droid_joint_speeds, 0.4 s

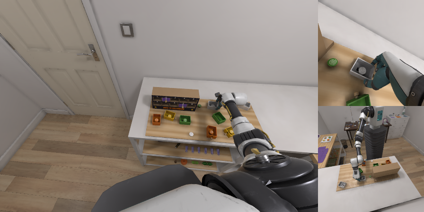R joints 18 40 54 38 -42 13, 469 -606 37, 7 12 -99, 84 -55 -1, 30, tips 15 15 124, 16 77 125, 6 44 70, -10 40 63, -21 40 56. Torso joints 449. Base. Camera 63 -30 745, 59 -19 -78, -31 -95 0

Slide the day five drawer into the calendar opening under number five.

[-0.32, 0.07, 0.63, -0.33, -0.30, 1.06, 0.85, 0.000, 0.000, 0.000, 0.000, 0.000, 0.000, 0.000, 0.000, -0.009, 0.000, 0.002, -0.008, -0.001, -0.001, -0.007, 0.000, 0.000, 0.000, 0.000]
